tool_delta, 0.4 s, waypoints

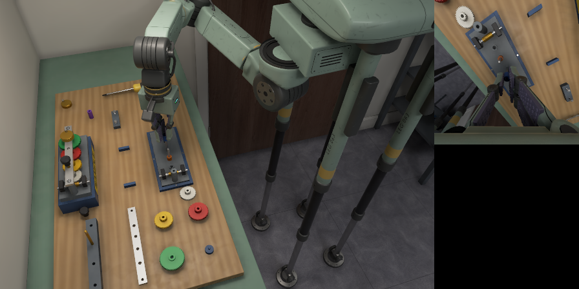R -134 686 657, 0 100 0, -97 0 24, 9. Base. Camera 791, 0 74 67, 100 -1 0

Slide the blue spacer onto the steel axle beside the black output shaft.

R500500509500500500491 B500500500
